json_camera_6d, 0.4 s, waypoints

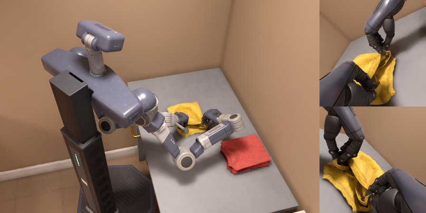R 248 92 1712, -18 47 86, -55 -77 31, 0, tips 15 50 121, 23 55 126, 4 52 124, -13 50 122, -27 51 109. L 122 117 1690, 8 60 80, -62 66 -43, 0, tips 11 -47 121, 18 -53 125, 4 -54 124, -13 -49 121, -27 -51 109. Base. Camera 2180, 0 -68 -73
{"right": {"position": [0.248, 0.092, 1.712], "rotation": [-0.812, 0.423, -0.402, -0.554, -0.774, 0.307], "gripper": 0.000, "thumb": [0.015, 0.050, 0.121], "index": [0.023, 0.055, 0.126], "middle": [0.004, 0.052, 0.124], "ring": [-0.013, 0.050, 0.122], "little": [-0.027, 0.051, 0.109]}, "left": {"position": [0.122, 0.117, 1.690], "rotation": [0.782, 0.456, -0.425, -0.617, 0.658, -0.431], "gripper": 0.000, "thumb": [0.011, -0.047, 0.121], "index": [0.018, -0.053, 0.125], "middle": [0.004, -0.054, 0.124], "ring": [-0.013, -0.049, 0.121], "little": [-0.027, -0.051, 0.109]}, "base": [0.000, 0.000, 0.000]}

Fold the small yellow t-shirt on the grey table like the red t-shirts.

{"right": {"position": [0.248, 0.092, 1.712], "rotation": [-0.813, 0.422, -0.402, -0.554, -0.774, 0.307], "gripper": 0.000, "thumb": [0.019, 0.069, 0.111], "index": [0.020, 0.038, 0.118], "middle": [0.005, 0.048, 0.121], "ring": [-0.013, 0.050, 0.122], "little": [-0.027, 0.051, 0.109]}, "left": {"position": [0.122, 0.116, 1.688], "rotation": [0.782, 0.456, -0.425, -0.618, 0.658, -0.431], "gripper": 0.000, "thumb": [0.018, -0.068, 0.111], "index": [0.020, -0.035, 0.117], "middle": [0.005, -0.047, 0.121], "ring": [-0.013, -0.048, 0.121], "little": [-0.027, -0.051, 0.109]}, "base": [0.000, 0.000, 0.000]}
